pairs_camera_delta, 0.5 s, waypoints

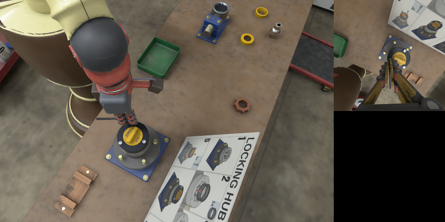R -101 17 583, 0 42 91, 2 91 -42, 4. Camera 726, 1 -40 -91

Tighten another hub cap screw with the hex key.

position x=+1 y=-5 z=-5 rotation rx=+0.2 ry=+7.7 rz=+17.5 grip=-4
